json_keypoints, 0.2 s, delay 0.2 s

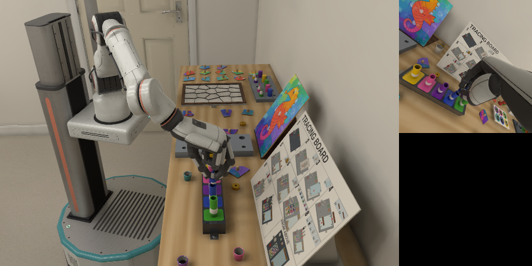R 628 -446 149, 13 -2 -99, 95 29 11, 5, tips 21 53 176, 34 77 178, 8 81 178, -14 61 79, -32 60 72. Base. Camera 833 -1225 766, -25 82 -52, 96 28 -2
{"arm": {"points": [613.0, -443.0, 268.0, 616.4, -449.3, 147.6, 640.0, -442.0, 150.5], "thumb": [21.3, 53.1, 175.9], "index": [33.6, 77.3, 178.1], "middle": [8.2, 81.2, 177.8], "ring": [-14.2, 61.2, 79.1], "little": [-31.5, 59.5, 72.3]}, "base": [0.0, 0.0, 0.000]}

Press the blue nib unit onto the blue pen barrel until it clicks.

{"arm": {"points": [612.5, -440.3, 258.2, 618.0, -447.8, 138.2, 637.0, -441.9, 140.3], "thumb": [21.6, 61.2, 173.4], "index": [32.7, 74.0, 176.8], "middle": [8.1, 75.7, 175.2], "ring": [-14.6, 60.8, 79.0], "little": [-31.0, 59.5, 72.5]}}
